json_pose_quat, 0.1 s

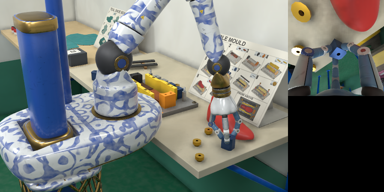R 392 -165 861, 7 -18 -98, 35 -91 20, 32, tips 0 -20 144, 23 10 146, -25 12 146. Base. Camera -402 -961 1487, 47 79 -40, 86 -51 -1
{"arm": {"position": [0.392, -0.165, 0.861], "rotation": [0.097, 0.978, 0.182, 0.020], "gripper": 0.032, "thumb": [0.000, -0.020, 0.144], "index": [0.023, 0.010, 0.146], "middle": [-0.025, 0.012, 0.146]}, "base": [0.000, 0.000, 0.000]}

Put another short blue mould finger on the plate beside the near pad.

{"arm": {"position": [0.391, -0.165, 0.861], "gripper": 0.013, "thumb": [0.000, -0.003, 0.135], "index": [-0.007, -0.004, 0.128], "middle": [0.007, -0.004, 0.127]}}
